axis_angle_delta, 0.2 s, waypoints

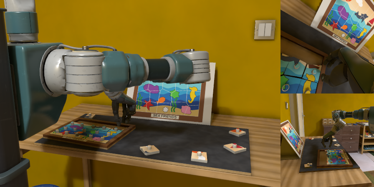R 466 -89 65, -1 0 -100, 96 -27 -1, 25, tips 15 27 124, 24 67 125, 7 67 125, -10 40 66, -21 39 60. Base. Camera -539 -505 432, 92 31 -23, 31 -95 -2

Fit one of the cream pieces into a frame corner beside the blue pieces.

position: 1.6 -5.7 0.5; rotation: -0.01 -0.02 -1.00 8.6; gripper: 2.5; thumb: 0.0 -0.1 0.0; index: 0.0 0.0 0.0; ring: 0.0 0.0 0.0; little: 0.0 0.0 0.0
base: 0.0 0.0 0.0
